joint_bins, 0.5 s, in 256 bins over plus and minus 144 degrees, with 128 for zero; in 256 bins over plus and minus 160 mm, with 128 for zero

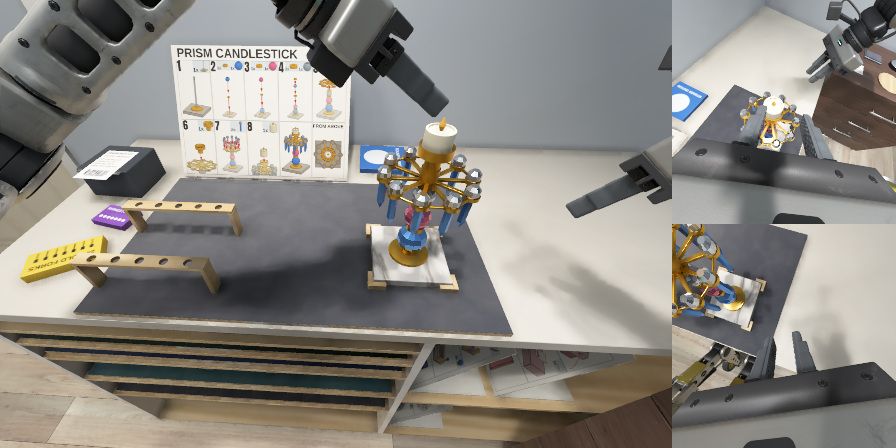R joints 100 81 -81 122 -83 80 11, 407 -296 191, 36 22 -90, 52 -85 0, 24. L joints 88 25 -57 104 -88 70 5, 430 -66 311, 20 -76 -62, -97 -26 0, 47. Torso joints 334. Base. Head 3 44. Camera 122 4 411, 72 4 -69, 6 -100 0

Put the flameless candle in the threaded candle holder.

128 128 128 128 128 128 128 55 128 139 133 144 134 130 136 178 129 128 128 128 128 128
